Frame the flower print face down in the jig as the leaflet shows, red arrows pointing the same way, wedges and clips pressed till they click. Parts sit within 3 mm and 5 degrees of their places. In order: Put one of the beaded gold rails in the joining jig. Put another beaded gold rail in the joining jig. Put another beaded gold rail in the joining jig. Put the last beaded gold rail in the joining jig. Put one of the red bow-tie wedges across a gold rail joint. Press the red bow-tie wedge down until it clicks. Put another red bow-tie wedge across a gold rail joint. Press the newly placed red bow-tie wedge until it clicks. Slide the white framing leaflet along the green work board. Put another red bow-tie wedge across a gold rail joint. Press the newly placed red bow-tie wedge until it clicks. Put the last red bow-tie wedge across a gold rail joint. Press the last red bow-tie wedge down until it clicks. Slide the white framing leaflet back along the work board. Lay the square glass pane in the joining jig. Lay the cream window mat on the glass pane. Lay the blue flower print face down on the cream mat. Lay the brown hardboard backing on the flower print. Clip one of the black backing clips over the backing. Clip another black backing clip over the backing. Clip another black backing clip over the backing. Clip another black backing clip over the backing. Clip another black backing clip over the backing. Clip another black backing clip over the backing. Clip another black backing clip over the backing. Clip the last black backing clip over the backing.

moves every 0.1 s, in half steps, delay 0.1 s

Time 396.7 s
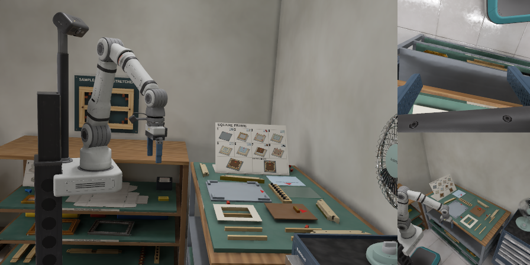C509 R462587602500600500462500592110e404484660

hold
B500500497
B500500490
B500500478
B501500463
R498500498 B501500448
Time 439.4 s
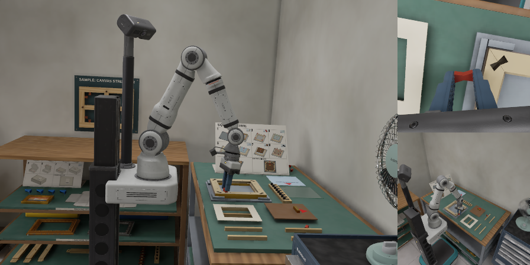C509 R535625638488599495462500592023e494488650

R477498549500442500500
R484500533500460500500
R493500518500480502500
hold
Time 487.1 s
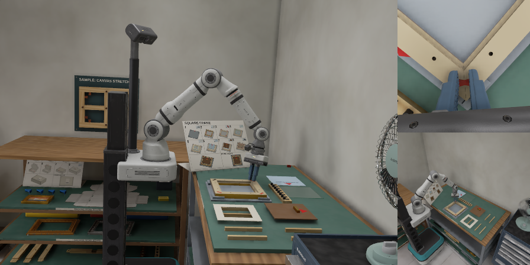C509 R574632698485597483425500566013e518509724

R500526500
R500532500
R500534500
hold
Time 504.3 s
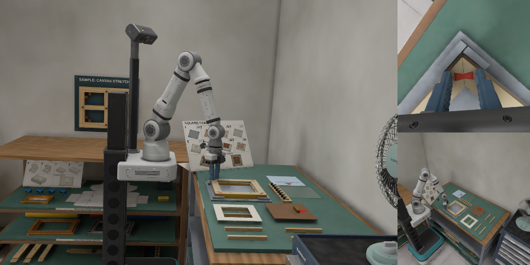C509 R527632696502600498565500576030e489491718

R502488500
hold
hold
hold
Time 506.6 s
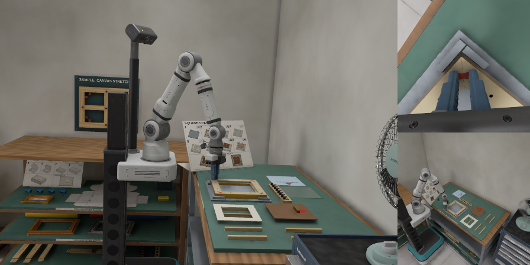C509 R528632696501600499565500576013e489491718

hold
hold
R500480500
R500456502
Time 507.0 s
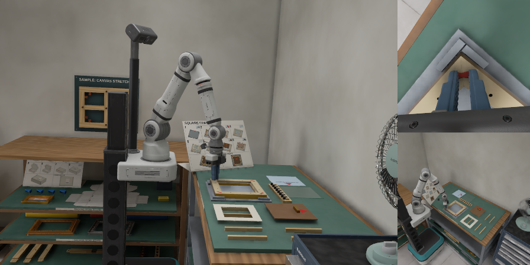C509 R528632696502600499565500576013e490491718

R499424510
R498406524500498500527
R499400548496488504500
R498404568492478507500
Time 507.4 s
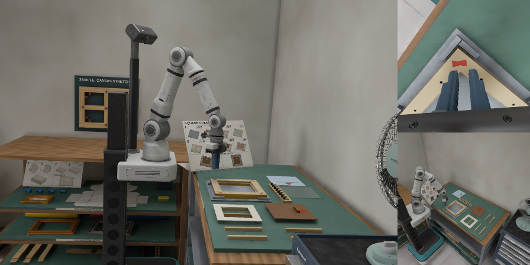C509 R528616700502600498564500577013e478485725

R497408582492474507500
R497410586492474507500
R496410588492474507500
R498410588492474507500
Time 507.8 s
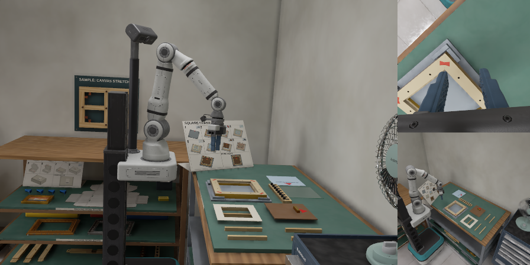C509 R527597716498600491549509587040e460480737

R498410590492474505500
R498412592492474505500
R498416596490474505500
R500422600490472505500
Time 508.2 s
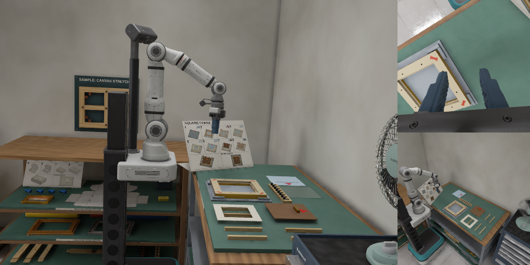C509 R526578735496598483532517593040e446480740

R501428604488472503500
R501434608488470503500
R501442612488468503500
R501452616488468503500
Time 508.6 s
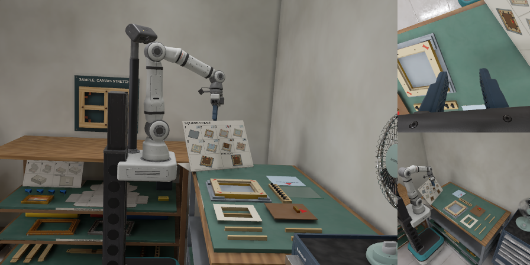C509 R526564756499596473512527596040e444480738

R500464620486466503500
R502474624486466501500
R504486629486466501500
R502494630486466499500
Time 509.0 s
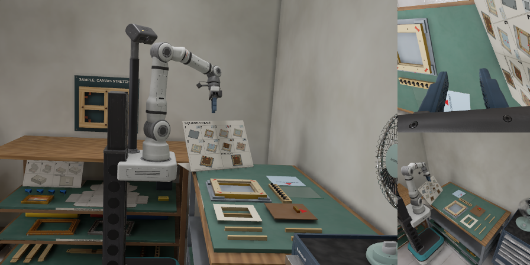C509 R525556781506593464489537592040e452480742

R502500630486464497500
R502504626486464497500
R505524609488468497500
R507544585490476497500
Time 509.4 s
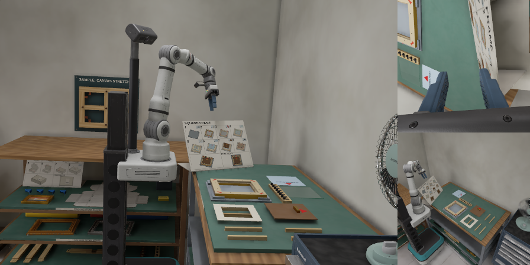C509 R525556807517588457469547583040e461482756

R505554544494486498500
R503552510498494500500
R502532496
R502512498
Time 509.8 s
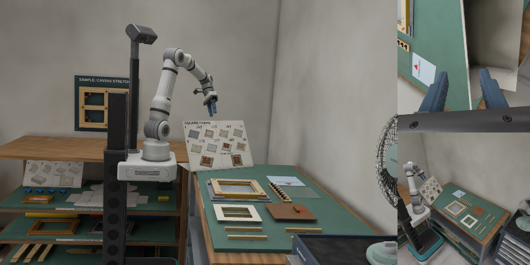C509 R526566814522586455462550578040e466485766

hold
hold
R503518490
R505538482
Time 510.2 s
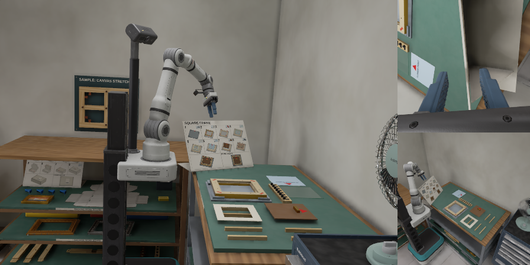C509 R527567814522587455462550578040e466485767

R510550477
R510550475
R510546477
R507538480
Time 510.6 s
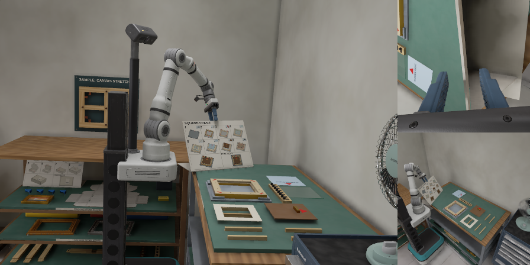C509 R528577809522587455462550578040e468485767

R505522490
R502508496
hold
R500498500502500500460
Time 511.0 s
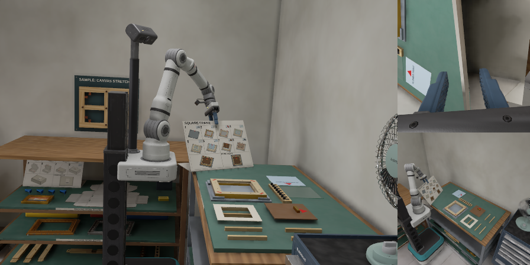C509 R529581807522587455462550578040e469486767

hold
hold
hold
hold
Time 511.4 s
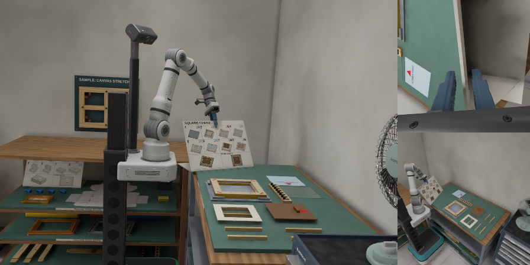C509 R529581807522587456462549578015e469485767

hold
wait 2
R500500500500500500500
hold
hold
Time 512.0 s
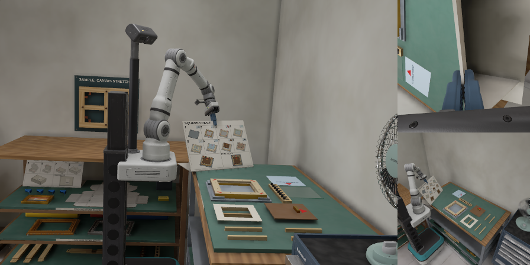C509 R529581808522587455462550578003e469485767

R504494498
R510488497500502500500
R527488492500506500500
R543494489498510500500
R557496486498514498500
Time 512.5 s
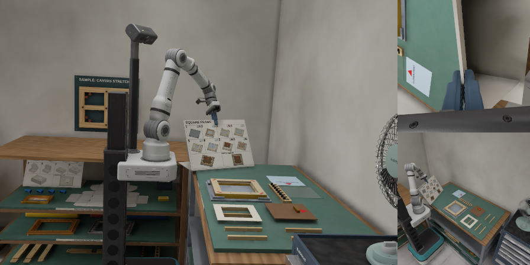C509 R532579807521587456463549579003e470486767

R565496484498514498500
R565496484500514498500
R565498484500514500500
R565498484500514500500
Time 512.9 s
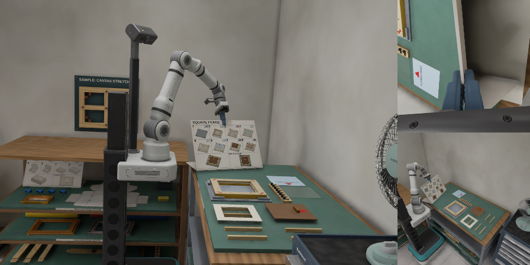C509 R544579804516587453471549582003e477488770

R565498482498514500500
R565498482498514498500
R565498484498514498500
R565498484500514498500
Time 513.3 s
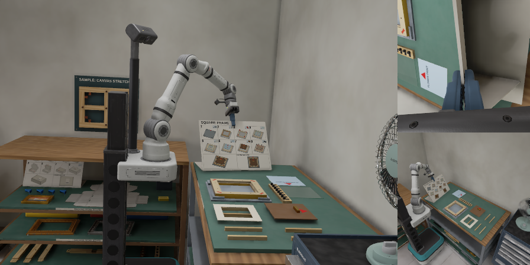C509 R558579800511587452480549585003e486493772

R565498484500512500500
R565498482498512500500
R563498484498514498500
R555498487498514498500
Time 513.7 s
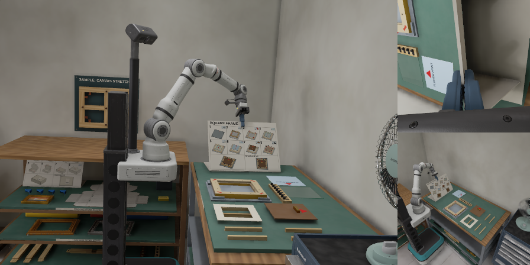C509 R572579797506587451488549586003e496498774

R543500489500510498500
R526506494
R512510497498502500500
hold
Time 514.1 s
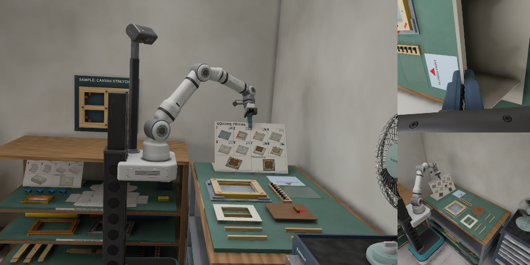C509 R581580795503587451495549587003e503503775

R500502500
hold
hold
R500502500500500500537
hold
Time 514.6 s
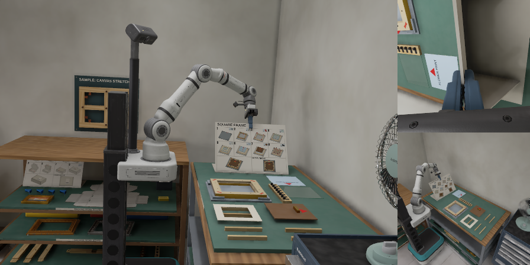C509 R581581795503587450495550587003e504504776

hold
hold
hold
hold
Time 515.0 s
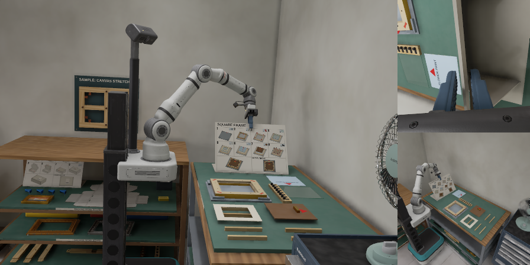C509 R582581795503587450495550587021e505504776

hold
hold
R500488506
R499470516
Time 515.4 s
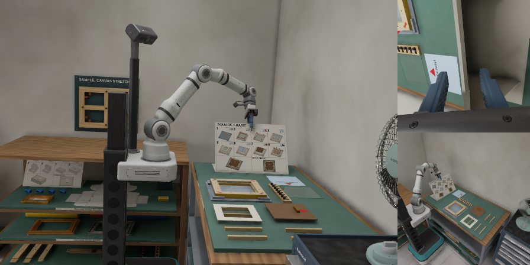C509 R582581795503587450495550587040e505504776

R498444530
R497418540
R498404526502502498540
R498406494504506498540
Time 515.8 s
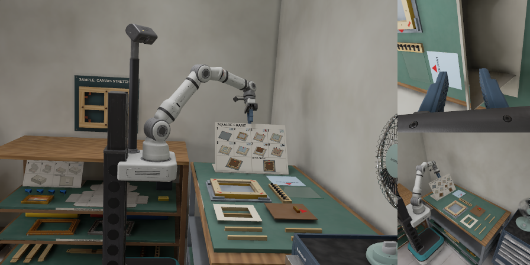C509 R581570800503587450495550587040e504504777

R495428446510518495540
R496464404519534489540
R496492377523544483533
R494508371523546481500
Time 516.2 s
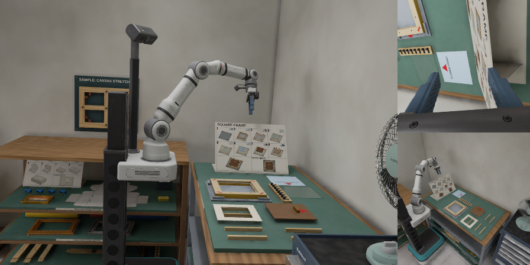C509 R581556792501590457508543590065e500499770

R494518373521544481500
R496526375519544479500
R498532376517544477500
R500538378515542477500
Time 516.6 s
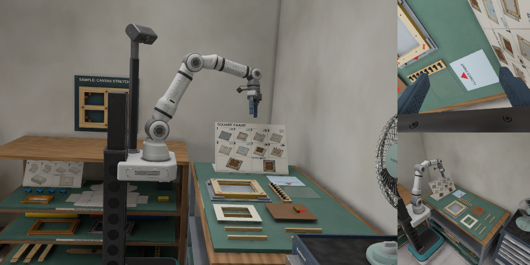C509 R580559765502596472542525587089e491490754

R500542380513540477500
R500544382510540477500
R498540400507534478500
R499530424505526484500
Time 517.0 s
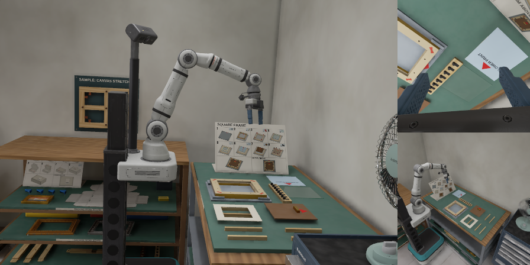C509 R580568740511597480569507572089e484486744

R501518454503516490500
hold
hold
hold
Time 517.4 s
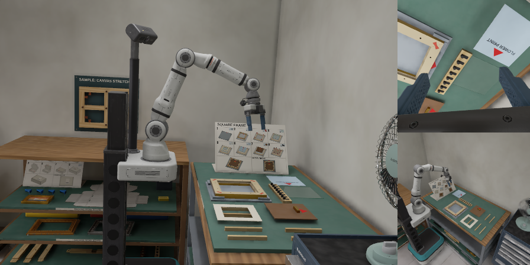C509 R581573729516597481578499562089e483486740

R500500500
hold
B496500503
B490500508
B483500515
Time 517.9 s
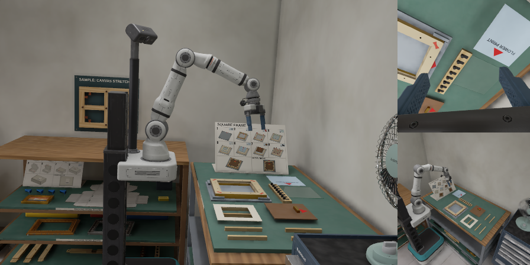C509 R580573729516597480578500563089e482486740

B477500524
R496498502 B469500532
B463500539
B457499546
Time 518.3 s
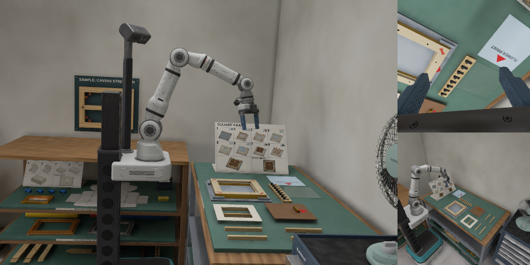C509 R571573733517597481576500565089e473486740

R500498500 B452499553
R500500502 B447499560
B444498566
B441498572
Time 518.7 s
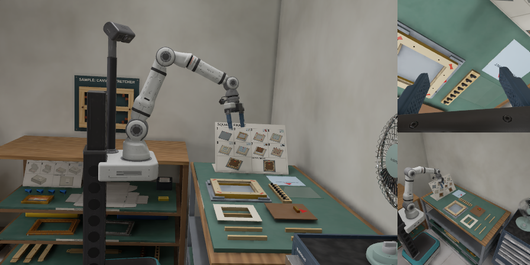C509 R552572741518597482570500571089e454486740

R500500502 B439497576
B438496578
B439496580
B440495581
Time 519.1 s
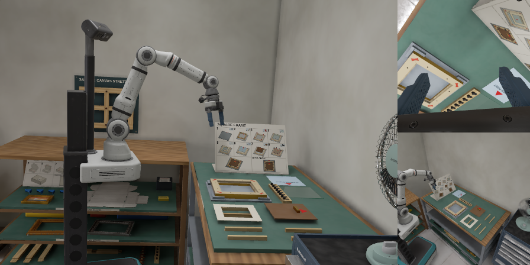C509 R526572752520597485561500580089e429486739

B441494580
B444493577
B447494572
B451493566
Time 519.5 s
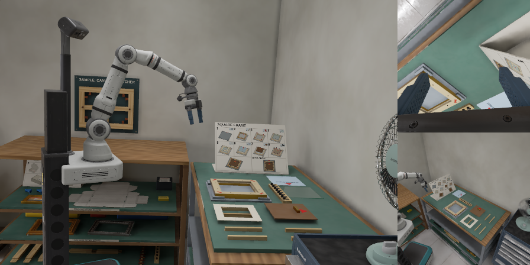C509 R498572762522597488548500587089e404486735

R502500498 B455493557
B462494549
B468494539
B474494528
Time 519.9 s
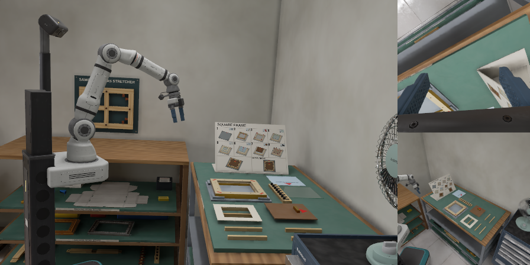C509 R475572770524597491536500593089e385486731

R502500496 B481494518
B488494509
B495494502
R502502500 B499494495
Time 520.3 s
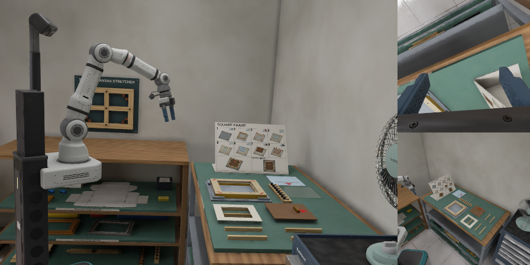C509 R464572773524597493530500595089e377486728

B499494489
B499494481
B499494471
B499493463
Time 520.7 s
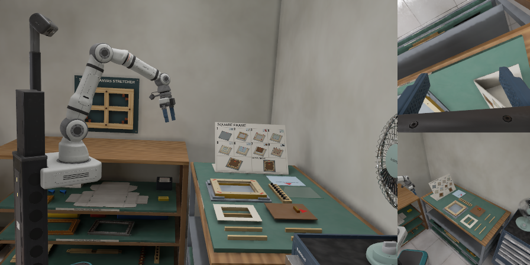C509 R465573772524597492531500595089e377486728

R502502498 B498493455
B498493447
B498492440
R502500500 B498492432
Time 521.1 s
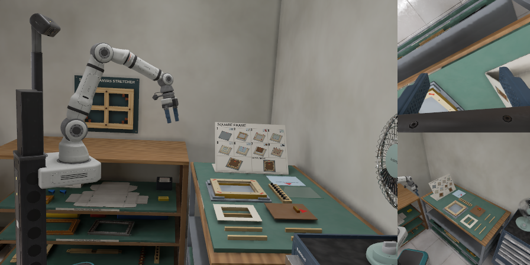C509 R470572762524597490539500592089e379486725

R502500500 B498491426
R500500498 B498490419
B498489413
B498489407
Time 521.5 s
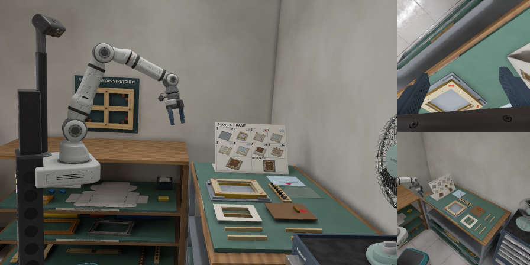C509 R478572742522597487552500586089e382486720

B498487401
R502500498 B498485397
R502502498500502500500 B497485392
R498498500 B497483387
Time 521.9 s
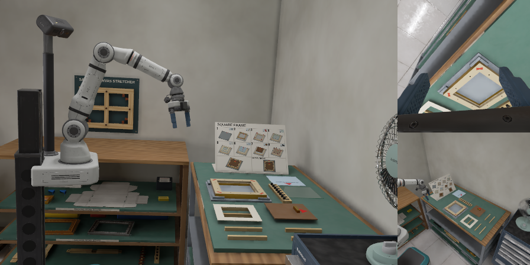C509 R484573715519597483568500574089e386486712

B499480387
B498479388
B495480385
R494494506 B497475387
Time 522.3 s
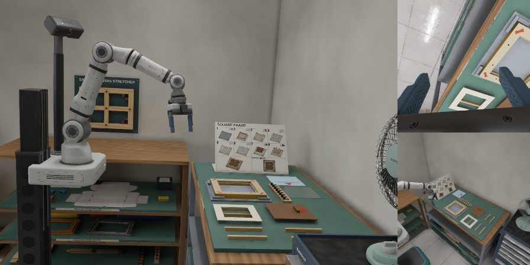C509 R484573679513597479584500554089e387486701

B499471389
B498473382
B500470378
B505465389
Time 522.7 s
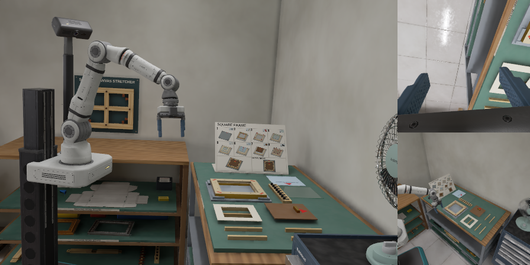C509 R472572645508597476596500530089e385486691

B504468393
B505467390
B510461408
B507464417
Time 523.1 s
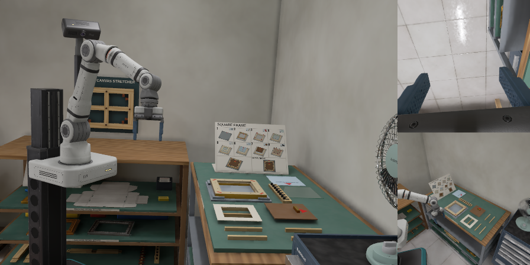C509 R450571612501596474600499501089e381486679

B503467420
B504461427
R499506488 B504459435
B500461430
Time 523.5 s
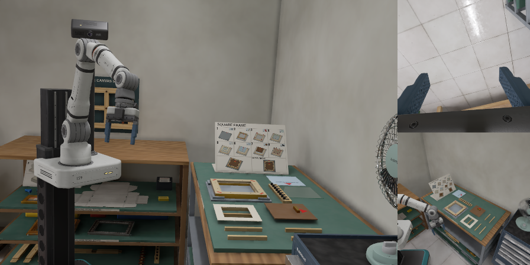C509 R429572586495597475598499478089e377485669

B503458428
B504455442
B501458449
R505492512 B500457451
